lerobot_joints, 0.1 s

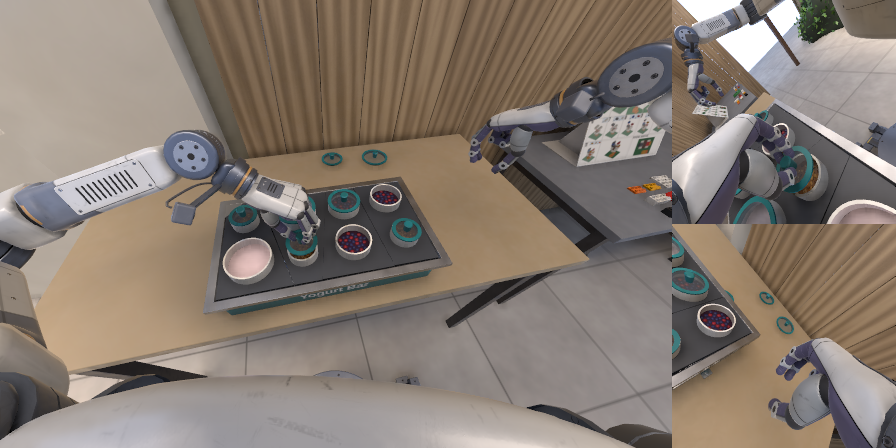R joints 103 68 -89 101 99 -64 -1, 560 -300 236, 0 1 -100, 82 58 0, 33, tips 15 23 124, 23 71 125, 6 71 125, -10 40 66, -21 39 59. L joints 74 60 -71 125 114 -58 -37, 385 95 164, -1 -20 -98, 8 98 -21, 10, tips 15 -33 123, 23 -58 125, 5 -59 125, -10 -42 56, -22 -41 51. Torso joints 610. Base. Camera 126 5 535, 62 4 -78, 6 -100 0
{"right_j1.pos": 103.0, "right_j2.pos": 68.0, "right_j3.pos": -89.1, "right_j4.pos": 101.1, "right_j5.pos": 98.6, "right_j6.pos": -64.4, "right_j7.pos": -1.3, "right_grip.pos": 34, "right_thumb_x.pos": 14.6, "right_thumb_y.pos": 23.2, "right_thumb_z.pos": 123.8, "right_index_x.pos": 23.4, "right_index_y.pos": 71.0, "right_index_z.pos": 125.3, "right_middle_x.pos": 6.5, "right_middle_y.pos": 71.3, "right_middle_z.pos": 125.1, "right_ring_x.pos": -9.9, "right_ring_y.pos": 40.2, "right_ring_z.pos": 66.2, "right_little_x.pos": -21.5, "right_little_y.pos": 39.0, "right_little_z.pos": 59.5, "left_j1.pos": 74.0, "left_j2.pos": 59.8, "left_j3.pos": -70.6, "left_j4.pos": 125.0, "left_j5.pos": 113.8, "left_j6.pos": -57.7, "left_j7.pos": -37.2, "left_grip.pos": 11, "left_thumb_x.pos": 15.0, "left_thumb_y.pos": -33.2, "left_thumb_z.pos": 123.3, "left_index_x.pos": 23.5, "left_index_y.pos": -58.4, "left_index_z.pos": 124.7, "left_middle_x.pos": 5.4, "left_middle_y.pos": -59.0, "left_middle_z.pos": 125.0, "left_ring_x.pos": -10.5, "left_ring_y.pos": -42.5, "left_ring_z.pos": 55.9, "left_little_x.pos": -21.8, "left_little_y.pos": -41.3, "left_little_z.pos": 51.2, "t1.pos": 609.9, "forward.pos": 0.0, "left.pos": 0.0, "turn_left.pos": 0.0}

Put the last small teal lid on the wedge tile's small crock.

{"right_j1.pos": 103.0, "right_j2.pos": 68.0, "right_j3.pos": -89.1, "right_j4.pos": 101.1, "right_j5.pos": 98.6, "right_j6.pos": -64.4, "right_j7.pos": -1.3, "right_grip.pos": 34, "right_thumb_x.pos": 14.7, "right_thumb_y.pos": 23.0, "right_thumb_z.pos": 123.8, "right_index_x.pos": 23.4, "right_index_y.pos": 71.1, "right_index_z.pos": 125.3, "right_middle_x.pos": 6.4, "right_middle_y.pos": 71.3, "right_middle_z.pos": 125.1, "right_ring_x.pos": -10.0, "right_ring_y.pos": 40.2, "right_ring_z.pos": 66.2, "right_little_x.pos": -21.4, "right_little_y.pos": 39.1, "right_little_z.pos": 59.5, "left_j1.pos": 74.0, "left_j2.pos": 59.6, "left_j3.pos": -70.6, "left_j4.pos": 124.6, "left_j5.pos": 114.1, "left_j6.pos": -58.0, "left_j7.pos": -37.8, "left_grip.pos": 0, "left_thumb_x.pos": 15.5, "left_thumb_y.pos": -49.2, "left_thumb_z.pos": 117.5, "left_index_x.pos": 22.0, "left_index_y.pos": -50.4, "left_index_z.pos": 122.0, "left_middle_x.pos": 5.3, "left_middle_y.pos": -50.7, "left_middle_z.pos": 121.6, "left_ring_x.pos": -10.2, "left_ring_y.pos": -42.4, "left_ring_z.pos": 55.7, "left_little_x.pos": -21.2, "left_little_y.pos": -40.9, "left_little_z.pos": 51.7, "t1.pos": 610.0, "forward.pos": 0.1, "left.pos": -0.1, "turn_left.pos": 0.0}
